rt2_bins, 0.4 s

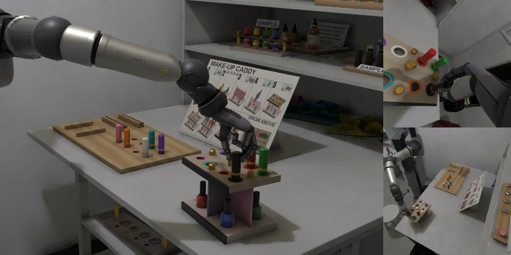R 91 -751 954, -1 -2 -100, 48 -88 1, 12, tips 12 27 104, 19 51 105, 5 52 105, -8 36 47. Base. Camera -838 -1145 1327, 84 46 -30, 48 -88 2

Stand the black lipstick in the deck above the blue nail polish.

0 128 128 127 128 128 128 254 128 128 128 128 128 128 128 128 128 128 128 128 128 128 128
